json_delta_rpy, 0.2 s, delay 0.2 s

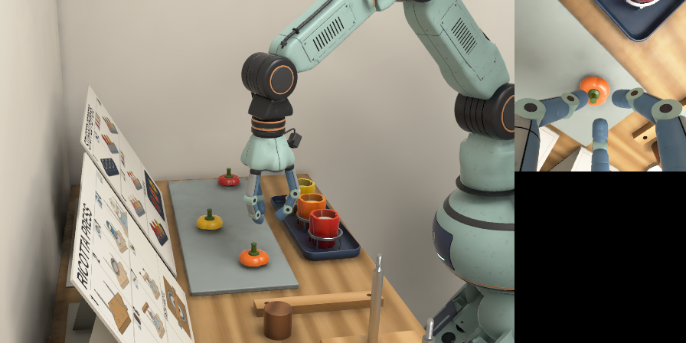R 451 277 107, -1 0 -100, -42 91 0, 30, tips 0 -23 146, 19 11 147, -20 12 147. Camera 482 1495 616, -1 -94 -33, -100 0 2

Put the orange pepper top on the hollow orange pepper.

{"arm": {"position": {"x": 1.1, "y": 0.8, "z": 0.0}, "grip": 0.11, "thumb": {"thumb_x": 0.0, "thumb_y": 1.4, "thumb_z": -0.9}, "index": {"index_x": -2.4, "index_y": -1.5, "index_z": -1.3}, "middle": {"middle_x": 1.6, "middle_y": -1.1, "middle_z": -1.3}}}
